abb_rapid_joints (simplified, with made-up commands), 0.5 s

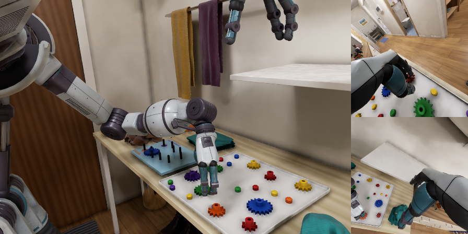R joints 127 77 -92 124 80 -80 48, 566 -352 525, 0 0 -100, 100 0 0, 119, tips 21 -14 152, 30 130 154, 6 130 155. L joints 49 14 -56 97 67 -79 -45, 514 -167 71, -1 -1 -100, 26 97 -2, 30, tips 21 -33 153, 34 -83 155, 9 -83 155. Torso joints 547. Camera 165 -845 518, 35 90 -26, 92 -38 -8
T_ROB_R: MoveAbsJ [127.3,77.4,-92.3,124.3,80.3,-80.4,47.7], v10, fine, tool0;
T_ROB_R: g_MoveTo 119.0;
T_ROB_R: Set_thumb [21.3,-13.6,151.9];
T_ROB_R: Set_index [29.9,129.6,153.6];
T_ROB_R: Set_middle [5.7,130.3,154.5];
T_ROB_L: MoveAbsJ [49.2,14.3,-55.9,96.8,66.8,-78.8,-44.7], v10, fine, tool0;
T_ROB_L: g_MoveTo 30.4;
T_ROB_L: Set_thumb [20.7,-32.6,153.1];
T_ROB_L: Set_index [33.7,-83.2,154.9];
T_ROB_L: Set_middle [9.2,-83.5,154.7];
Set_torso [547.5];

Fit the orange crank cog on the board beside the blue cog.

T_ROB_R: MoveAbsJ [127.3,77.5,-92.3,124.3,80.3,-80.4,47.7], v10, fine, tool0;
T_ROB_R: Set_thumb [21.2,-13.5,151.9];
T_ROB_R: Set_index [30.0,129.5,153.6];
T_ROB_L: MoveAbsJ [50.7,8.7,-58.1,90.3,66.1,-77.6,-47.6], v150, fine, tool0;
T_ROB_L: g_MoveTo 30.9;
T_ROB_L: Set_thumb [20.9,-32.3,153.1];
T_ROB_L: Set_index [33.8,-83.3,154.9];
T_ROB_L: Set_middle [9.2,-83.6,154.6];
